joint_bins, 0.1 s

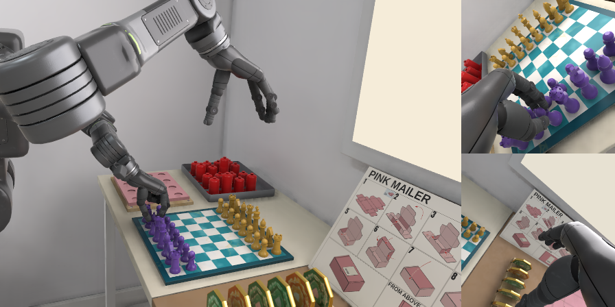R joints 110 76 -84 116 -100 80 -139, 433 -344 412, 5 0 -100, 100 0 5, 96, tips 15 -12 123, 21 106 124, 4 106 125, -13 107 122, -28 104 102. L joints 52 20 -92 114 11 -89 88, 364 -16 62, 5 -1 -100, -99 11 -5, 9, tips 15 -35 124, 24 -57 125, 7 -60 126, -9 -41 58, -22 -40 53. Torso joints 375. Base. Camera 88 -1032 565, 42 86 -28, 91 -42 7

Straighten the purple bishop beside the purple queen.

128 128 128 128 128 128 128 255 128 128 128 128 128 128 128 128 128 128 128 128 128 128 128 128 128 128 128 128 128 128 41 128 130 128 128 126 128 128 126 128 128 128 128 128 128 128 128 128 128 128
